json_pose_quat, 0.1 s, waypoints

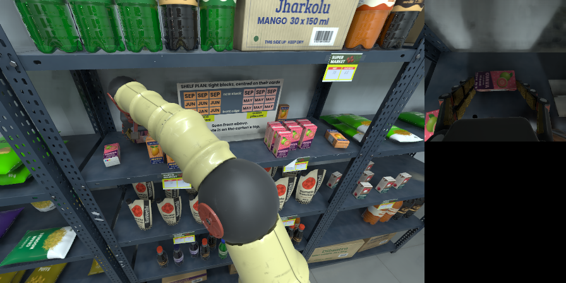R 727 342 33, 57 4 -82, 6 -100 -1, 102. Base. Head -10 32. Camera 65 180 397, 83 -15 -53, -17 -98 0
{"arm": {"position": [0.727, 0.342, 0.033], "rotation": [0.012, -0.953, -0.028, -0.301], "gripper": 0.102}, "base": [0.000, 0.000, 0.000], "head": [-0.174, 0.559]}

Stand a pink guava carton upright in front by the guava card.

{"arm": {"rotation": [0.011, -0.953, -0.028, -0.303], "gripper": 0.088}, "base": [0.000, 0.001, 0.000], "head": [-0.176, 0.561]}
